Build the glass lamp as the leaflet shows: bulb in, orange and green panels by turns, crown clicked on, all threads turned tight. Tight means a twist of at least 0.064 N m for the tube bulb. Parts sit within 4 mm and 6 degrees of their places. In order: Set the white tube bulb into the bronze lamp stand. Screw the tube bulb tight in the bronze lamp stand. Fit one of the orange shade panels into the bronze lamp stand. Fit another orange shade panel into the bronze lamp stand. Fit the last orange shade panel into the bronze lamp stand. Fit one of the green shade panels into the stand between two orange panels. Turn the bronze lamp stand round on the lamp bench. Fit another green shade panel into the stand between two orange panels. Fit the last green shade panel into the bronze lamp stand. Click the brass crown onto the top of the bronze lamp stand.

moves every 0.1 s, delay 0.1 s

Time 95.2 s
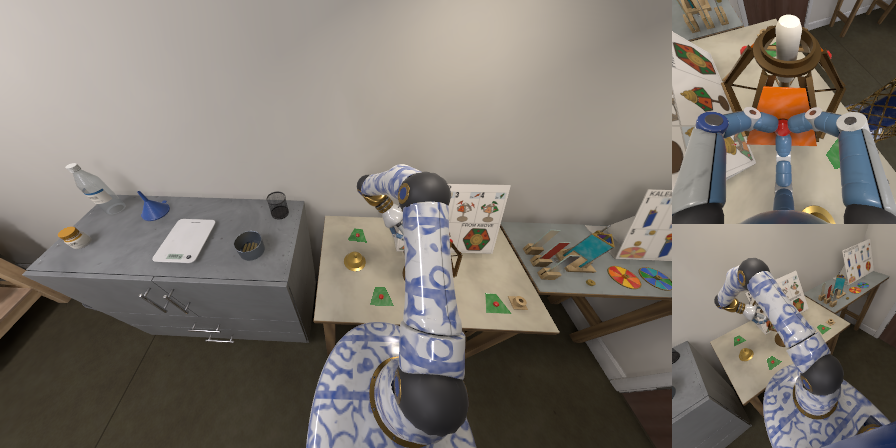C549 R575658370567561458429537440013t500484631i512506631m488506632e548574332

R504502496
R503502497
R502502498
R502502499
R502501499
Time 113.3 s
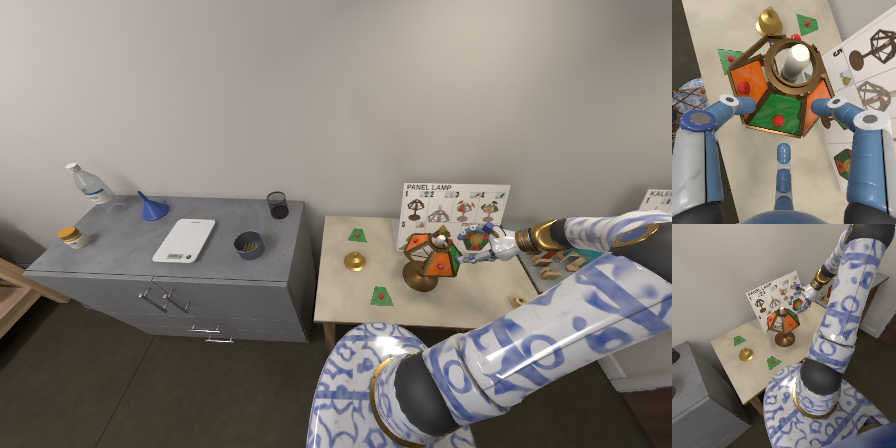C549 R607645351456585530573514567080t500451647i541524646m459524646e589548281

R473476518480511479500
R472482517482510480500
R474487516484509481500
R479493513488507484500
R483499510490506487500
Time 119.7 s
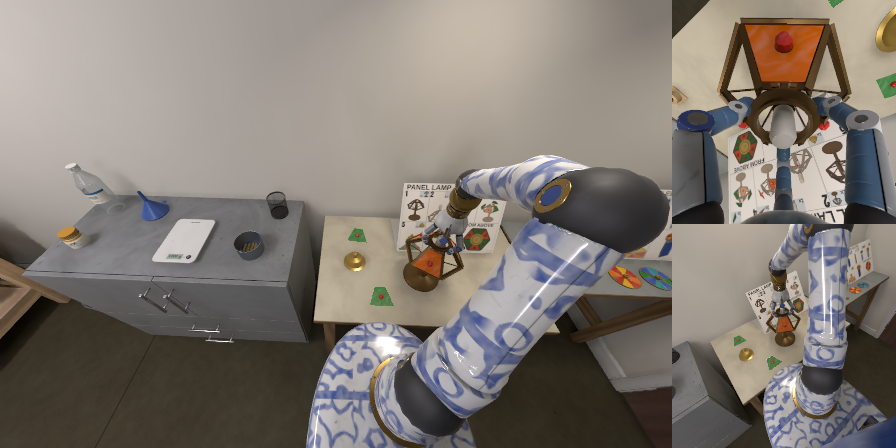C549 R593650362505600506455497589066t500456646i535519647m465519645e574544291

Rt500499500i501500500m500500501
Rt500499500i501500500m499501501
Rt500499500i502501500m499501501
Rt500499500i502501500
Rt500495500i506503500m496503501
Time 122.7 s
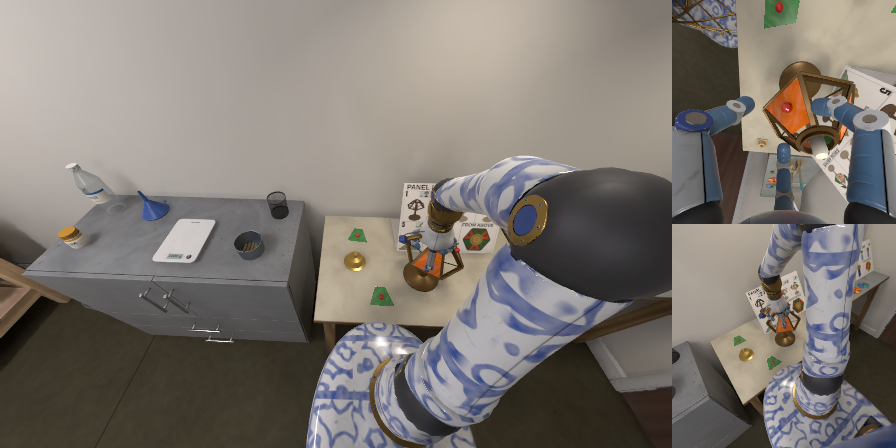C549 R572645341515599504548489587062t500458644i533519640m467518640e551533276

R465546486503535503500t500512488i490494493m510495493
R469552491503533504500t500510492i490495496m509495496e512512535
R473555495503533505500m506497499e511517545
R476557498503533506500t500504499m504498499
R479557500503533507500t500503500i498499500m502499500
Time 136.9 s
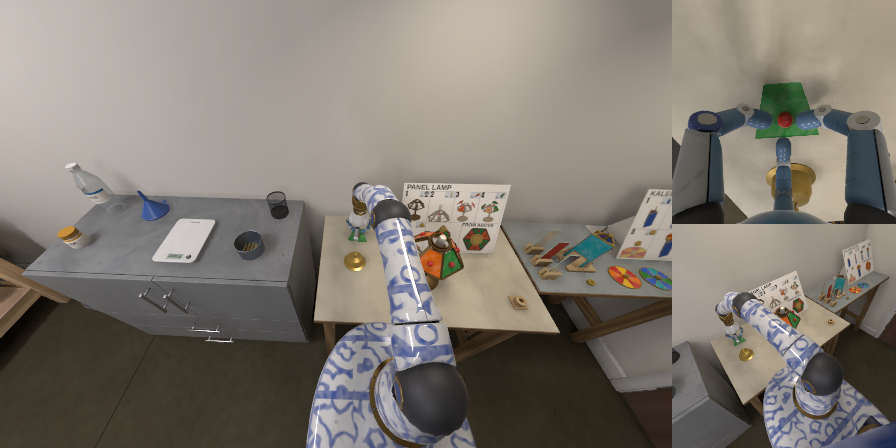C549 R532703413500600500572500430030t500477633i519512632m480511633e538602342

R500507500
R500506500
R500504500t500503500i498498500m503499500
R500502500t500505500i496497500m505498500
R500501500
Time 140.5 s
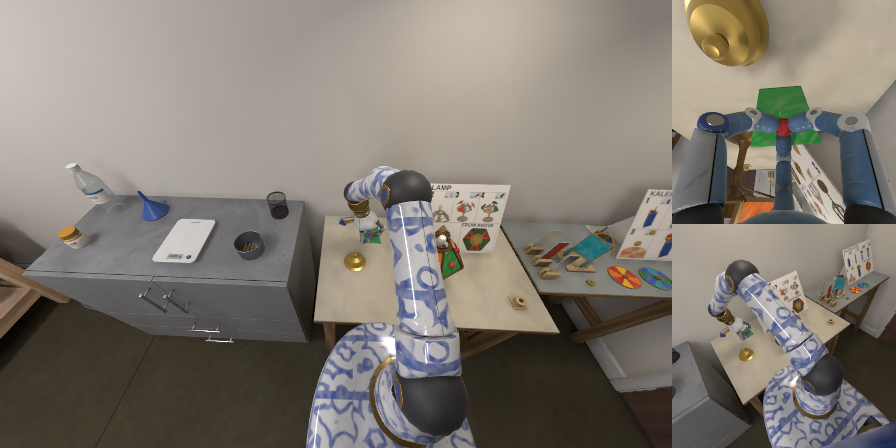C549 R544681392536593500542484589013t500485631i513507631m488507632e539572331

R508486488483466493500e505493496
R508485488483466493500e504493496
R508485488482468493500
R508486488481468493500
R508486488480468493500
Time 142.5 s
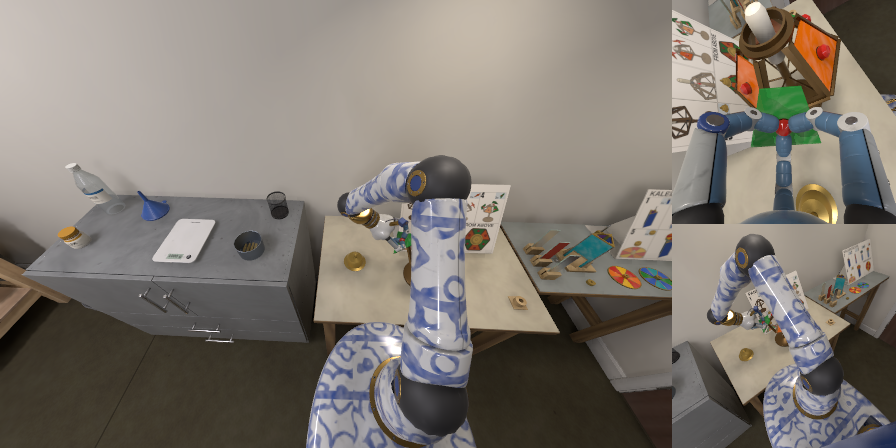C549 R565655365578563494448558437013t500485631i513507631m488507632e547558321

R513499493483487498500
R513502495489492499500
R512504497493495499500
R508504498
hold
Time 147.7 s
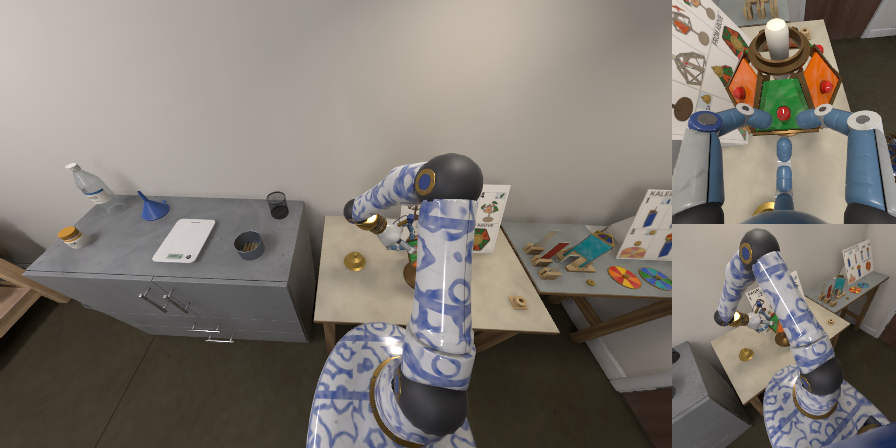C549 R570656362579562495460545420030t500477633i520512633m480512633e549556319

R483498503502501505500
R475508507504503511500
R471521511506506518500t500499500i501500500m499500500
R465531514508509525500
R459534515509510528500
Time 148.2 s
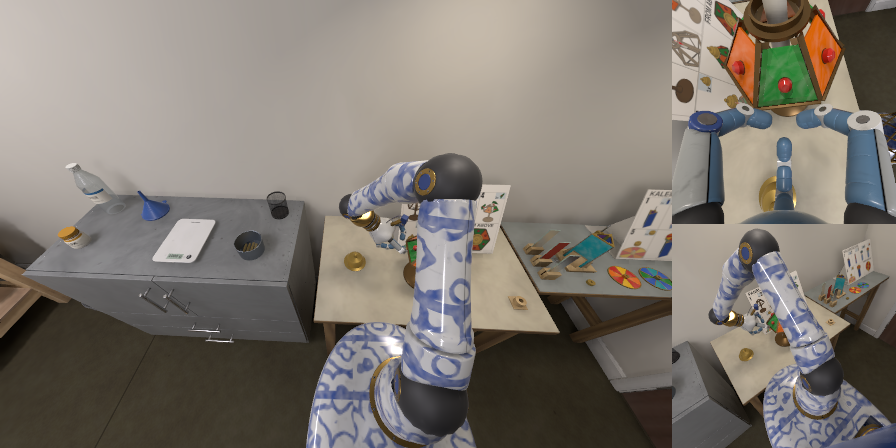C549 R558661365565576495446541426031t500477632i520512633m480512633e550558320

R456536516508511530500t500499500
R458536516507511530500e523517511
R460533516506511529500e526519511
R463528514505510527500
R470524511503509522500
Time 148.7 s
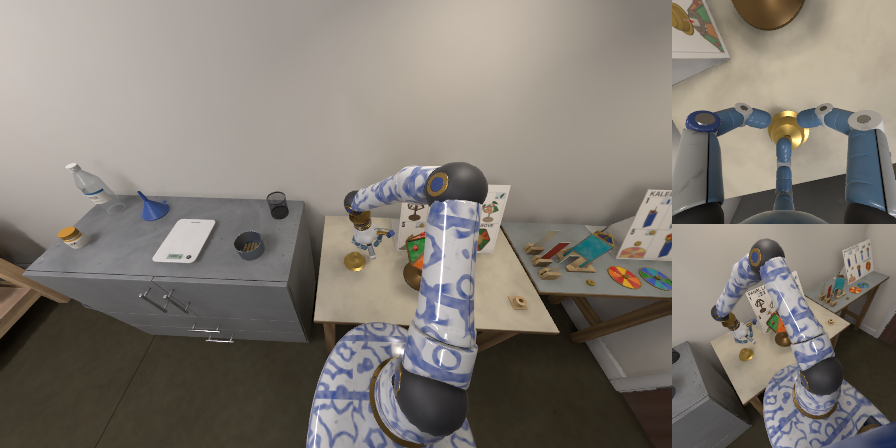C549 R535680374520598498419516444032t500476633i521512633m479512633e559567326

R479522508502506516500
R488519505501504510500
R494515502
R498508500
hold
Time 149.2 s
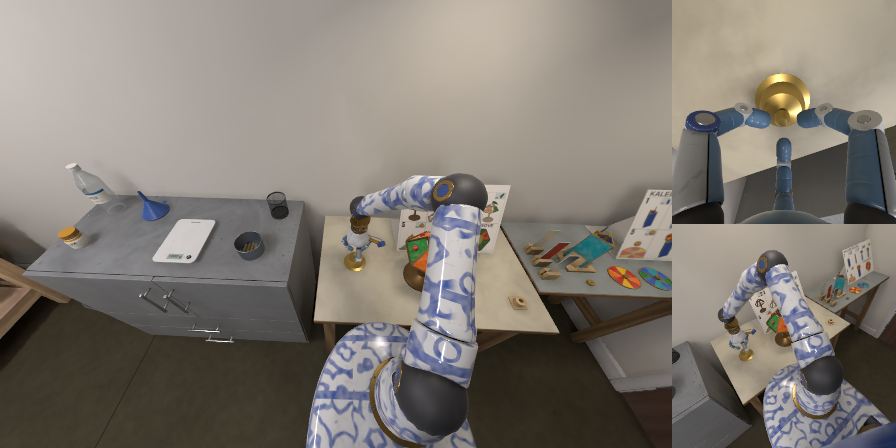C549 R527690377501600499413500451032t500476633i521512633m479512633e563574329

hold
R500502501
R499505502501500501500
R498508502
R499509502500500500500
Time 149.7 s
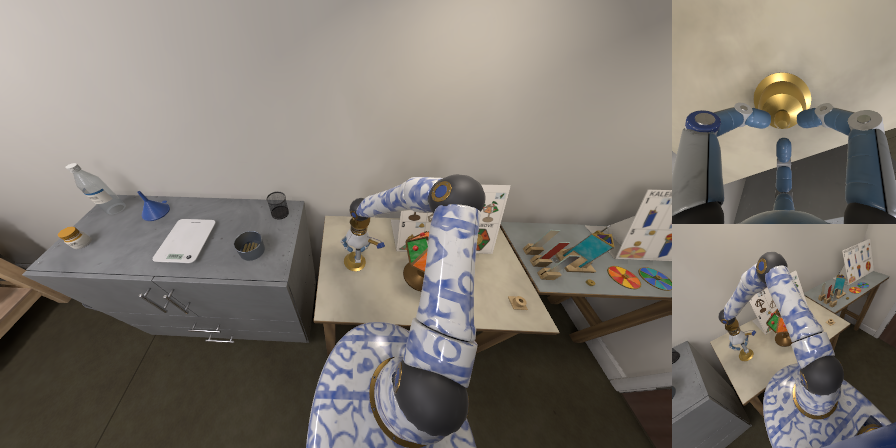C549 R526691378500600500413500451032t500476633i521512633m479512633e563575330

R499510502
R499510501
R500509500
R500508500
R500506500
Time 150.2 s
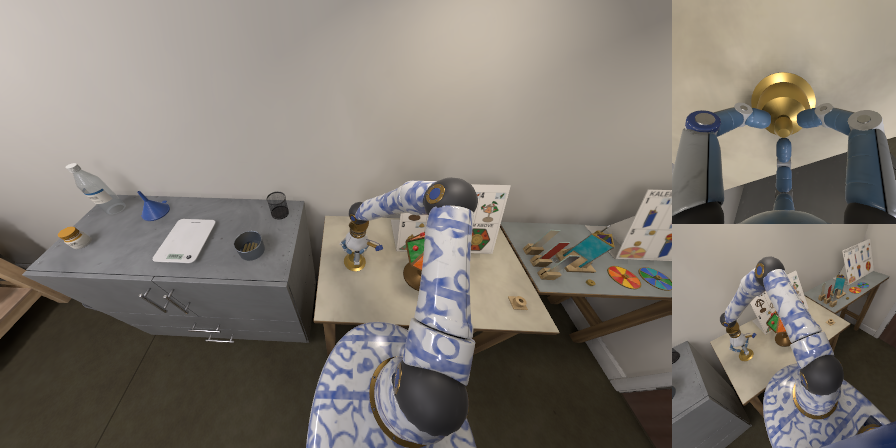C549 R526697378500600500413500451032t500476633i521512633m479512633e562578332

R500504500
hold
hold
R500500500t500503500i497499500m503499500
Rt500505500i495498500m505497500
R500501500t500505500
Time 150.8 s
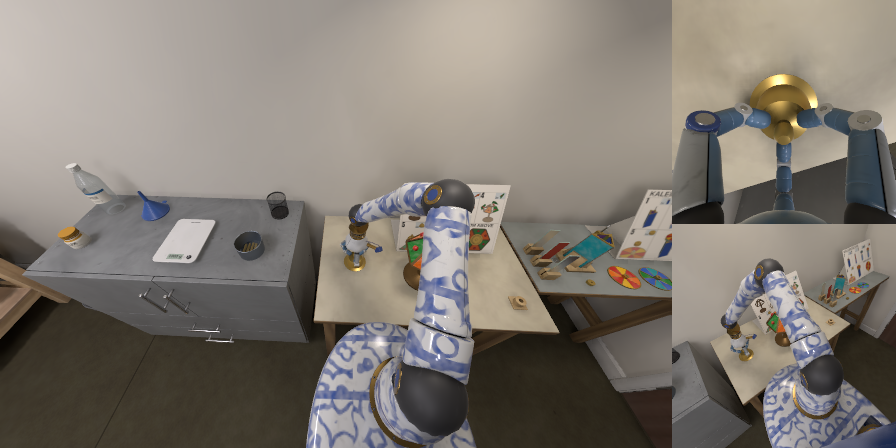C549 R526698378500600500413500451030t500477632i520511633m480512633e562579332

Rt500504500i495497500m505497500
Rt500503500i495497499m505497499
Rt500504500i494497499m505497499
Rt500504500i494497499m505497499
Rt500504500m505497500
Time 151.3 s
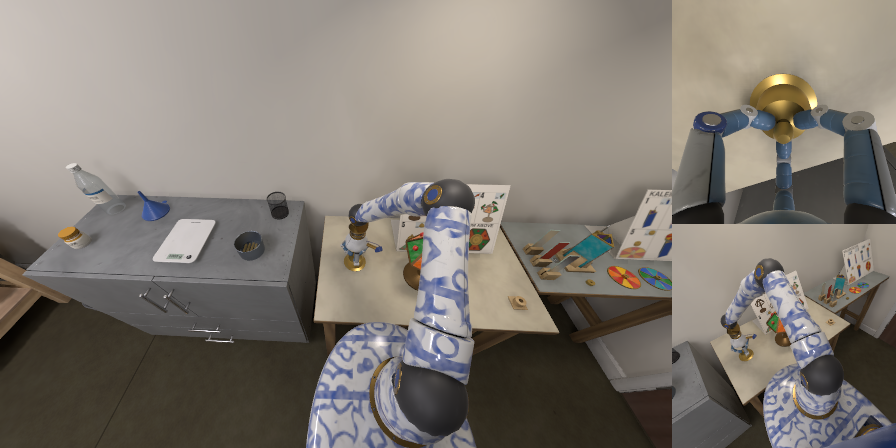C549 R526698379500600500413500451021t500481633i517510633m485508633e562579333

Rt500504500i495497499m505497500
Rt500502500i494496499m501500500
Rt500499499
Rt500502498i496498497m504498497
Rt500507495i491495493m510495493
Rt500511494i486492490m515492490
Ri488493492m513493492
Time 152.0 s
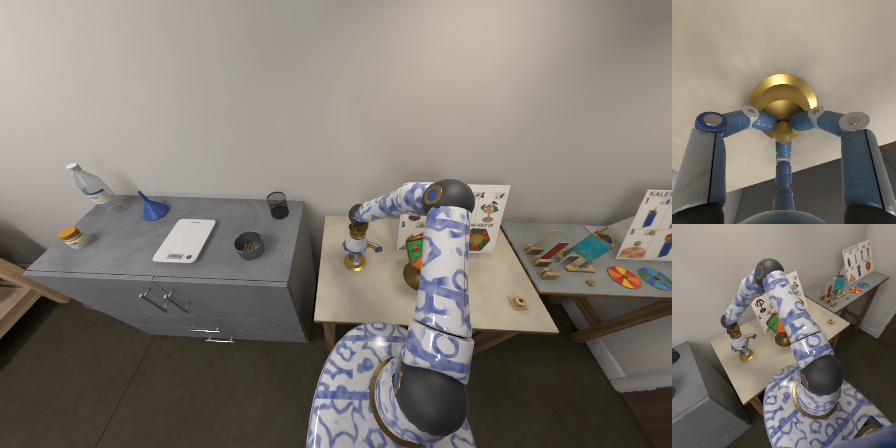C549 R526698378500600500413500451015t500484632i514508632m488507632e562579332

Rt500510495i487492492m513492492
Ri487492491m513492491
hold
Rt500510494
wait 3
R500501500
R500498500
R500495500
R500490499
R500488499
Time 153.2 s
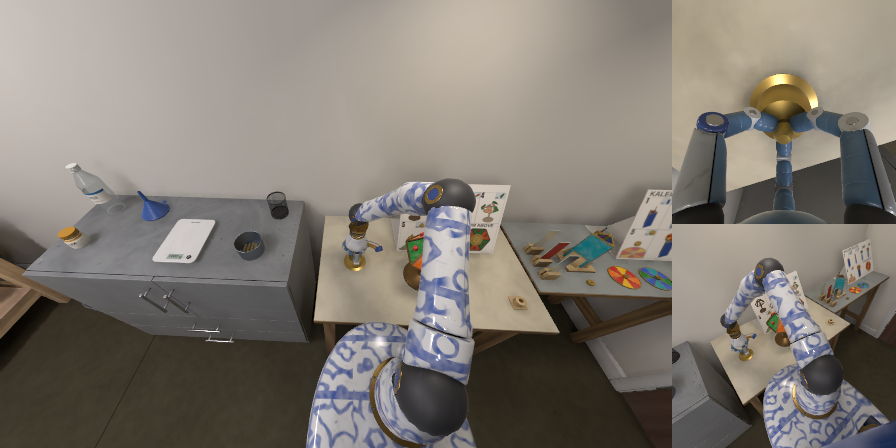C549 R526696378500600500413500451014t500484632i513508632m488507632e562578332

R500491500
hold
hold
hold
R503492499500505500500
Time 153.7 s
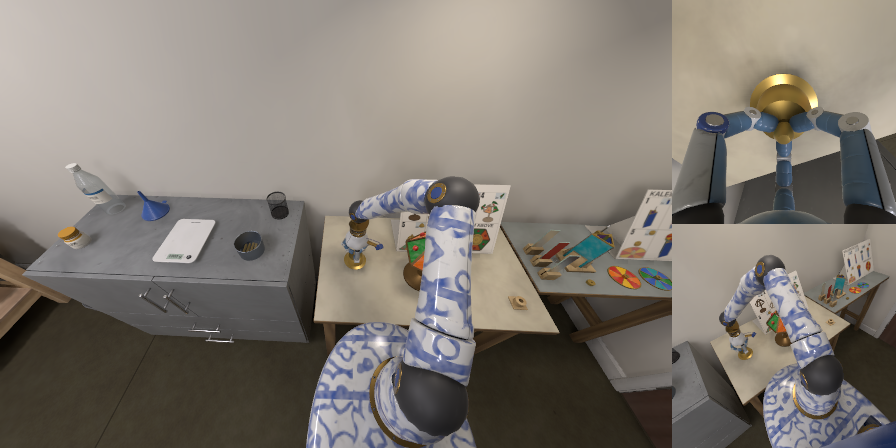C549 R526694378500600500413500451014t500484632i513508632m488507632e562576331

R506484498500512500500
R510478496500520499500
R512476495500527499500
R515473495500533499500
R517472494500536499500
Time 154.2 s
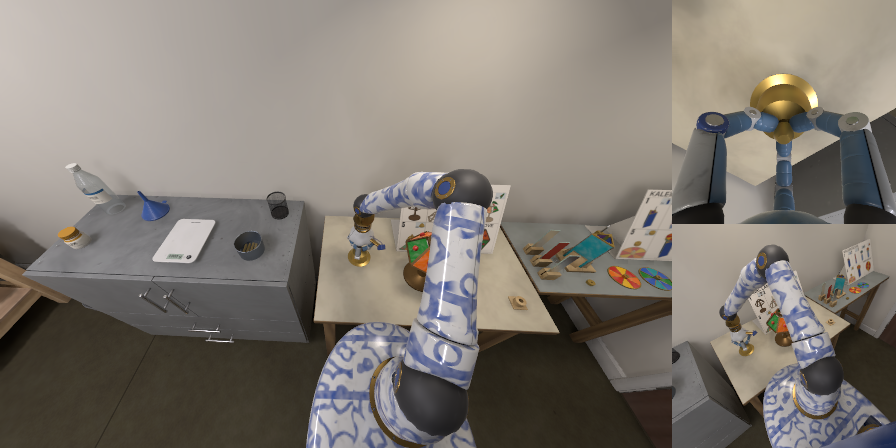C549 R531683376501600500401501488014t500484632i513508632m488507632e562566324

R517471494500537499500i487491491m513491490e501478481
R517471494499538499500
R517471494499538499500
R517470494500538499500
R517470494500538499500
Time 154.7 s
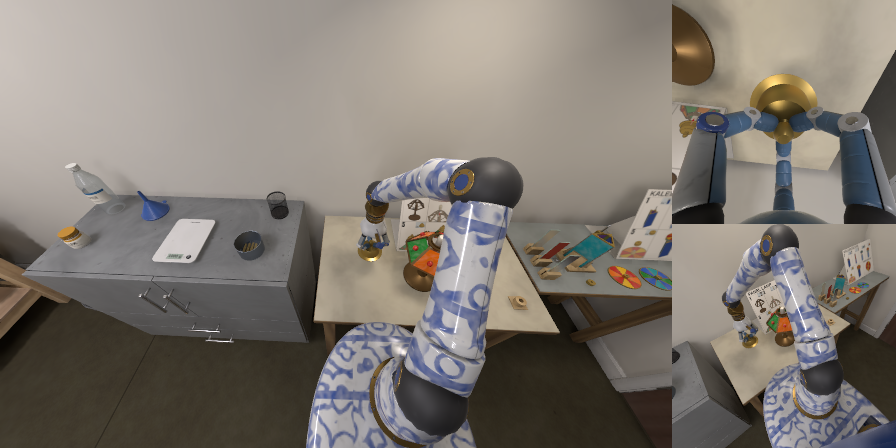C549 R540667373502600500416502554014t500484632i513507632m488506632e561554314

R518469494500539499500
R518470494500538499500
R519469493501538499500
R520470494501538498500
R520470494500538498500
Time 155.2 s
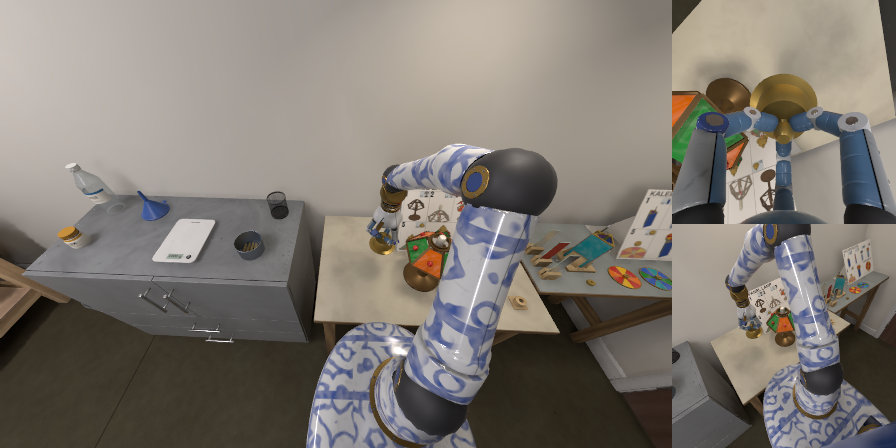C549 R550651370503600500471501596014t500484632i513507632m488506632e557544302

R520470494500538498500
R522471494501538498500
R523472493501538498500
R524473493501538498500
R525475494501537498500
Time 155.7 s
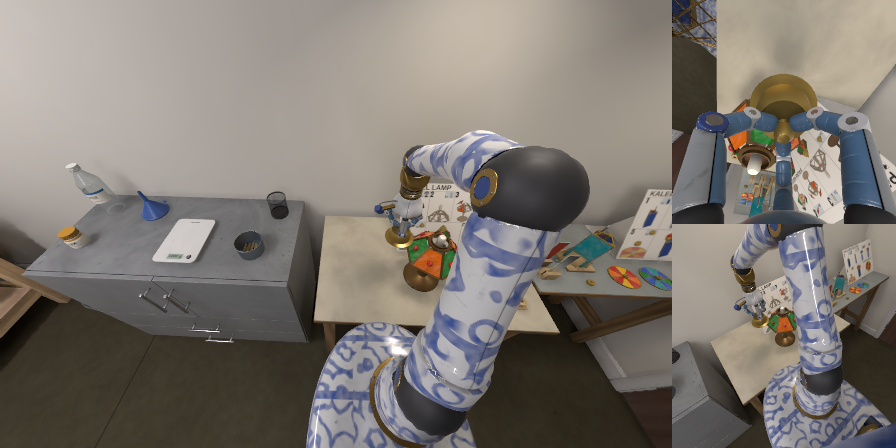C549 R561636366505600499539499592014t500484632i513507632m488506632e554539293

R526477494501538498500
R527481494501538499500
R528483494502538499500
R530488494502538499500
R531492494502537500500
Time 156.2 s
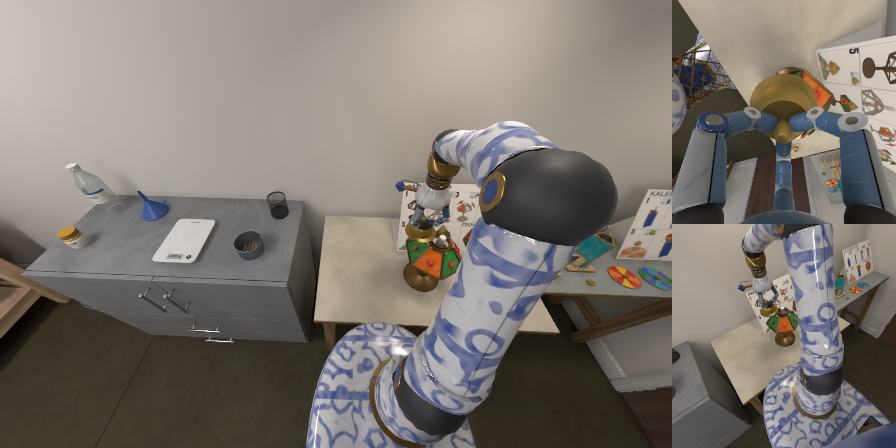C549 R576627362505600498589496545014t500484632i513507632m488506632e554537289

R530497495502535501500
R528501496502532502500
R524504497501527502500e511502502
R520506497501521502500
R514508497501515501500
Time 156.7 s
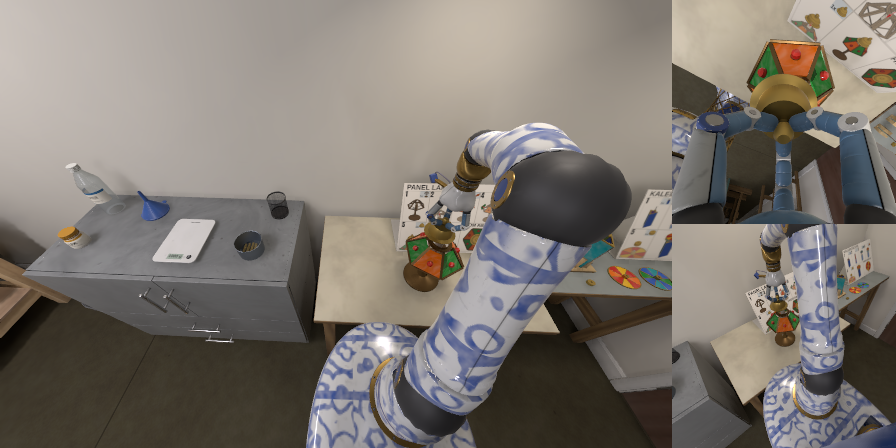C549 R590628360501600499600499493014t500484632i513507632m488506632e559538290

R508508498501509500500
R504505499500504500500i488491491m512491491
R502502500500501500500
R500500500
hold
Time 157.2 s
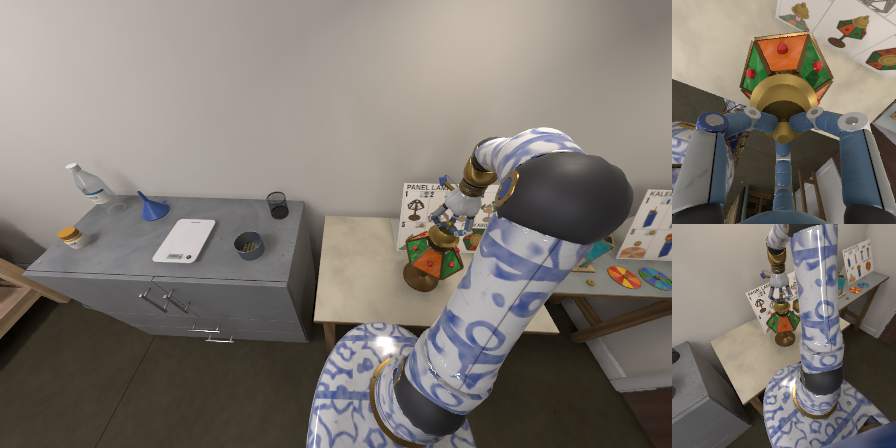C549 R592630360500600500599500484014t500484632i513507632m488506632e560539290

hold
hold
R500501500
R501503500
R502504500501501501500
R502505500
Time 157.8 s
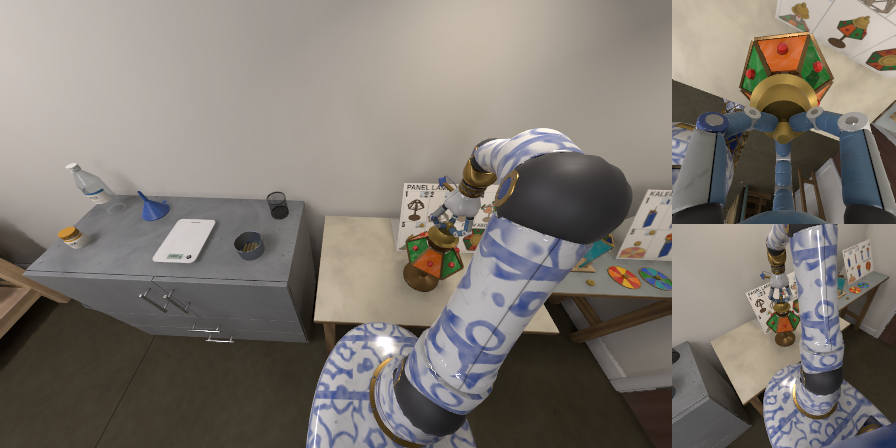C549 R592631360500600500599500484014t500484632i513507632m488506632e560539291

R502505500501500500500
R501505501
R501505500
R501505500
R500505500
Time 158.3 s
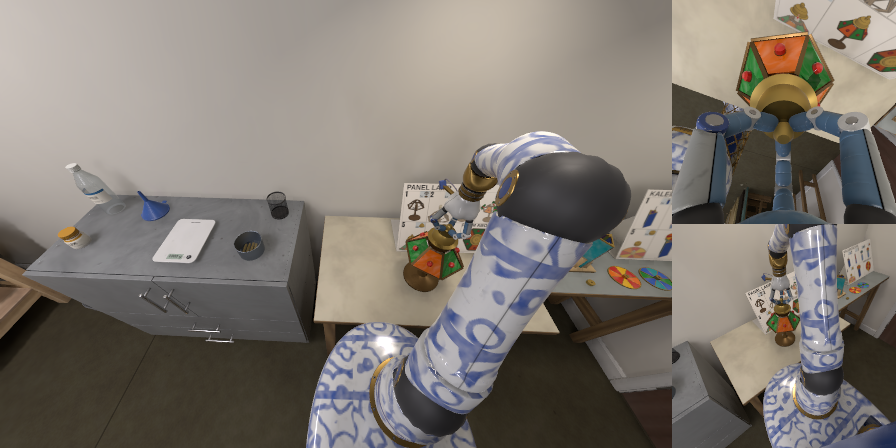C549 R593634360500600501599501484014t500484632i513507632m488506632e561540292

R500505500
R500505500
R500504500
R500504500
R500505500
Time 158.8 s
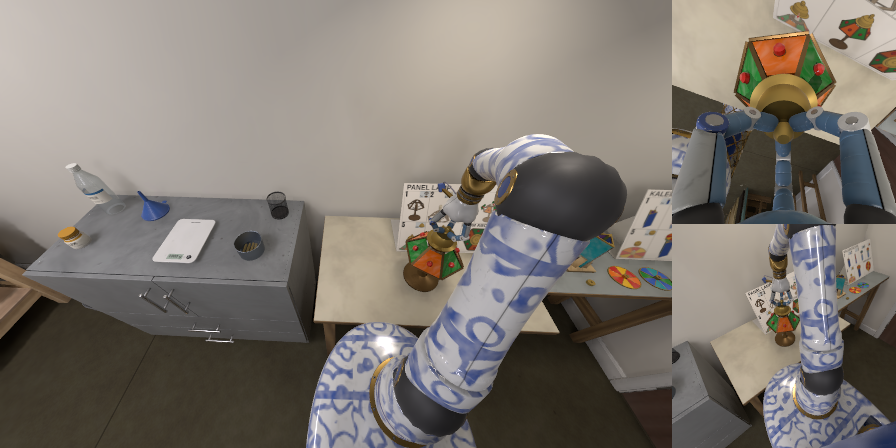C549 R593637360500600501599501484014t500484632i513507632m488506632e561540292

R500505500
R500505500
R500505500
R500504500
R500503500
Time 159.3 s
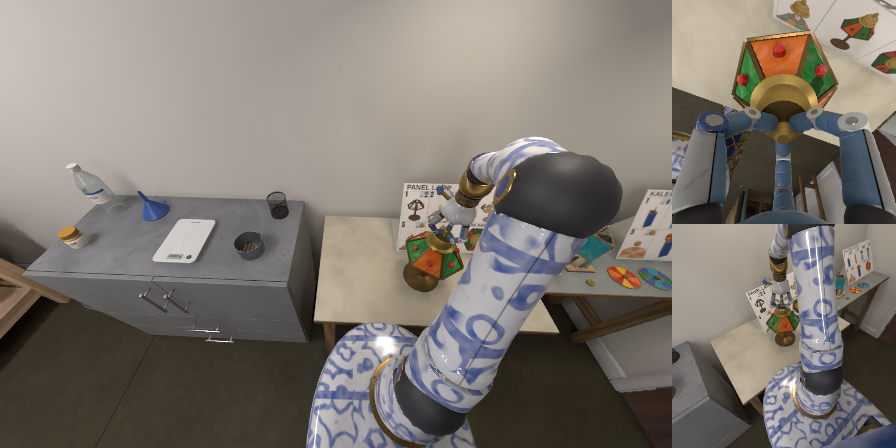C549 R593639360500600501599500484014t500484632i513507632m488506632e562541294

R500505500
R500506500
R500507500
R500508500
R500508500500500500500
R500509500
R500500501i487493491m514493491
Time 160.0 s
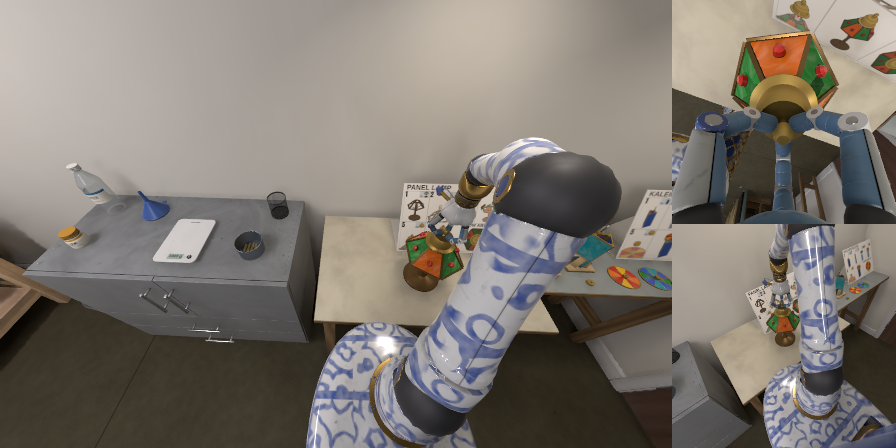C549 R593640360500600502599500484014t500484631i513507631m488506631e562541294

hold
hold
hold
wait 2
R501500500
R501499500
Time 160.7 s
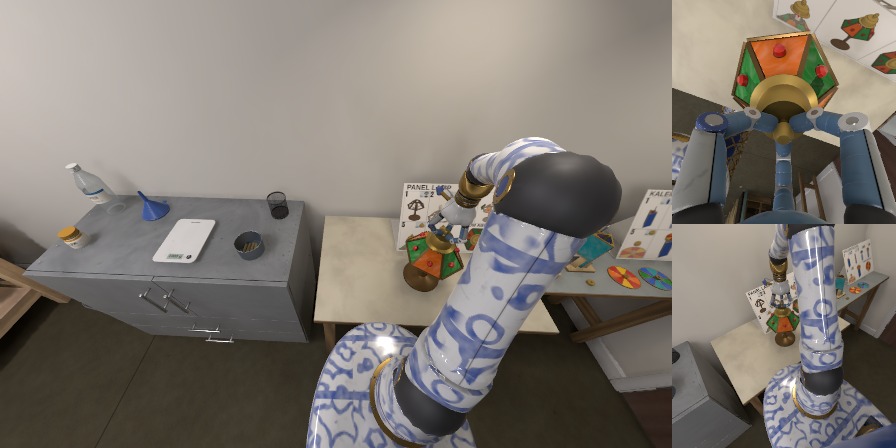C549 R593640360500600502599500484014t500484632i513508632m488507632e562540293

R500497500
hold
R500497500
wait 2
R500498500t500508495i489494493m511493492
R500499500t500503499i496498498m504498498
Rt500499500i501500500m500501500
Rt500499500i501501500m499501500
R501494500t500498499i501501499m499501499
R501488500t500498499i502501499m498501499
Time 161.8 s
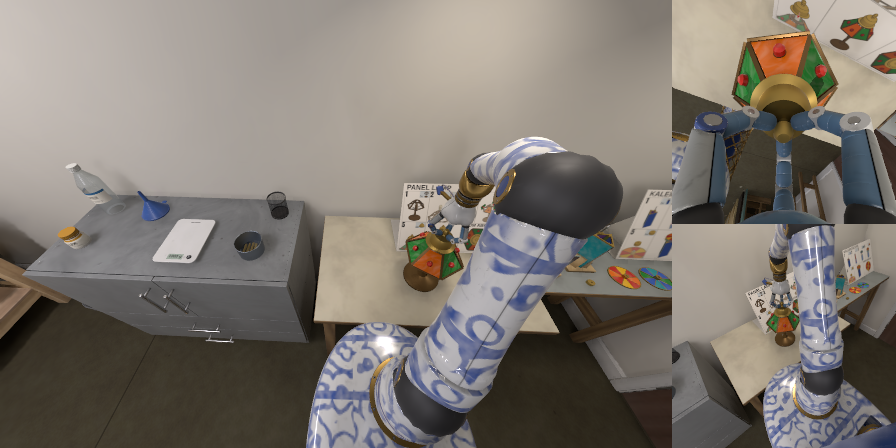C549 R593639360500600502599500484019t500482633i515509633m486508633e561540293

R500480499t500494499i505502499m494503499
R499475498t500491501i507504500m491505500
R495471491t500494500m493504500
R491470482t500498500
R487476473
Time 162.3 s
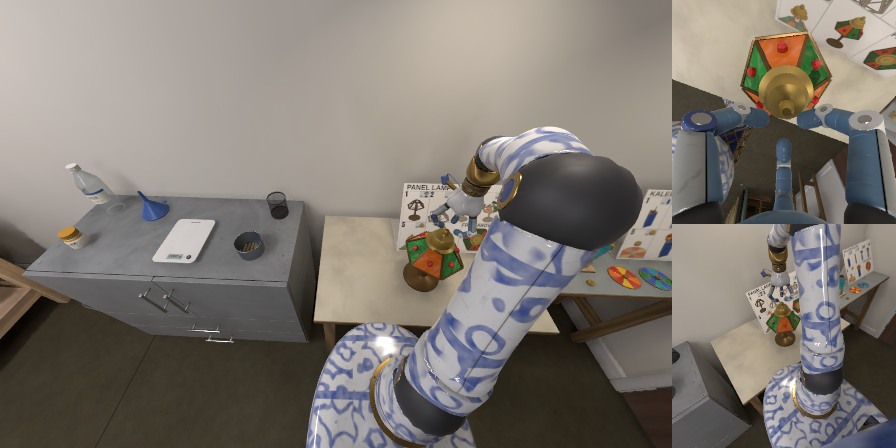C549 R591625356500600502599500484035t500474633i522513632m478512632e557536285

R486483470
R487490473
R490495479
R495499488
R498500496
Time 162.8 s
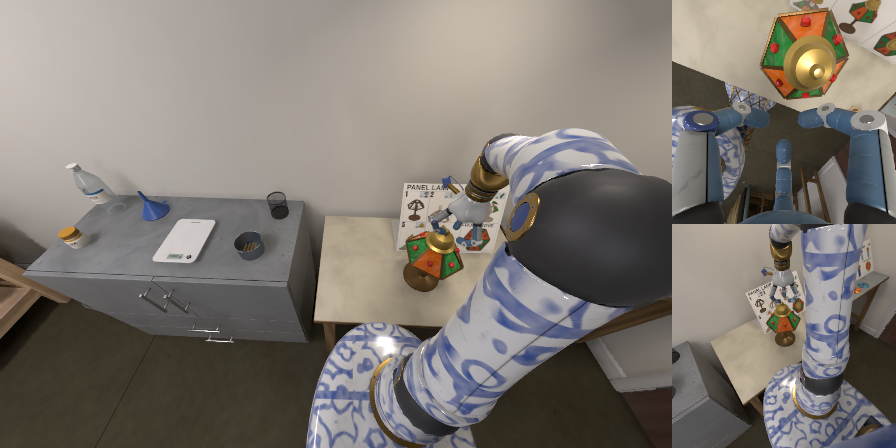C549 R585620344500600502599500484035t500474632i522513632m478513632e551532274

hold
hold
hold
hold
hold
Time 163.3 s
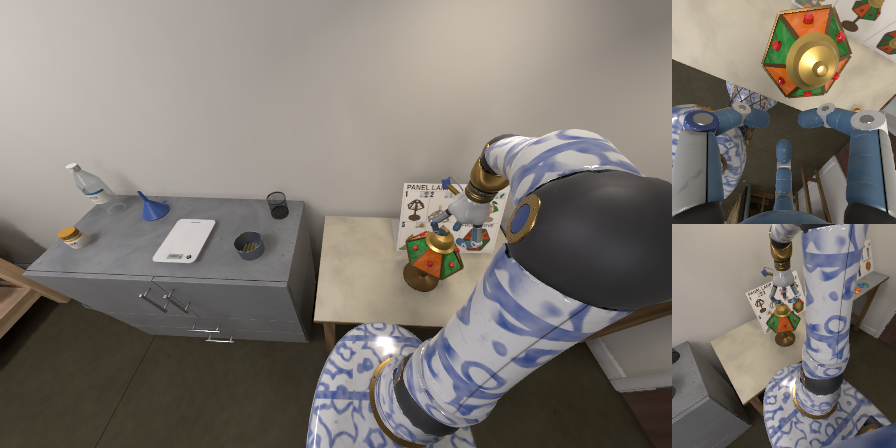C549 R585620344500600502599500484035t500474632i522513632m478513632e551532274

hold
hold
hold
hold
hold
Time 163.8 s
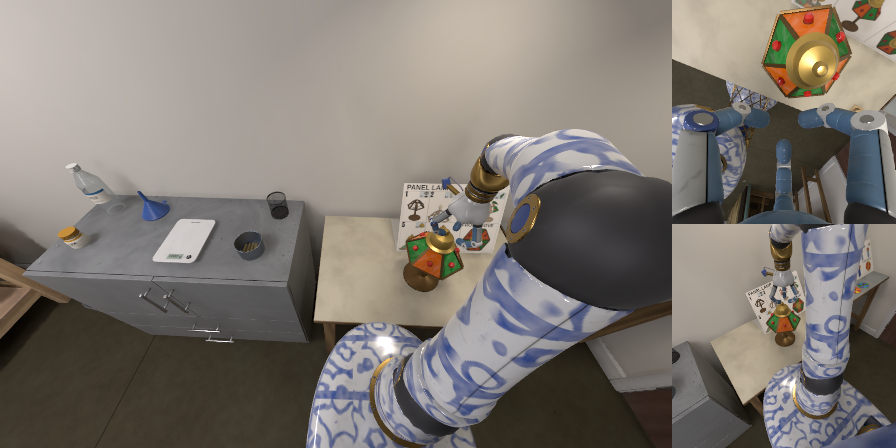C549 R585620344500600502599500484035t500474632i522513632m478513632e551532274

done
